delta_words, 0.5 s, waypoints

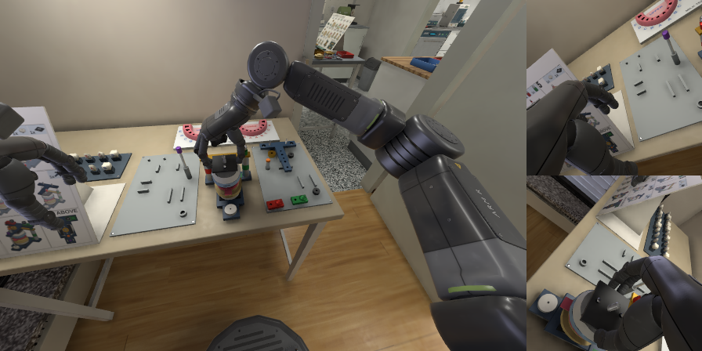R -84 287 321, 0 100 0, -98 0 -18, 55, tips 15 11 124, 24 82 125, 7 81 125, -10 43 56, -22 42 51. L -303 235 165, 0 100 1, 36 1 -93, 74, tips 15 -2 124, 24 -91 126, 7 -92 125, -10 -40 66, -21 -39 59. Base. Camera 1247, 3 72 69, 100 -4 0

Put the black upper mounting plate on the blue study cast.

R right 1 down 10 tipaway 0 close 15t501519498i499491499m500490498r500499500l501499501 L right 0 tipaway 0 open 1t500500500i500500500m500500500r500500500l500500500 B500500500
